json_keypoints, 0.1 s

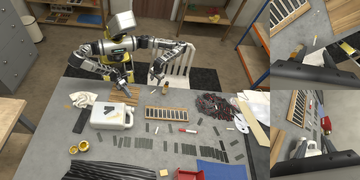R 457 5 864, 83 41 -39, 40 6 92, 55. L 356 237 842, 0 0 -100, -88 -48 0, 55. Base. Camera 1096 -170 1848, -56 18 -81, 25 97 4
{"right": {"points": [357.1, -43.5, 910.1, 441.8, 2.8, 829.5, 471.5, 7.5, 898.4]}, "left": {"points": [356.1, 236.8, 962.2, 323.3, 219.0, 842.2, 389.0, 254.7, 842.3]}, "base": [0.0, 0.0, 0.000]}

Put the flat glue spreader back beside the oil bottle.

{"done": true}
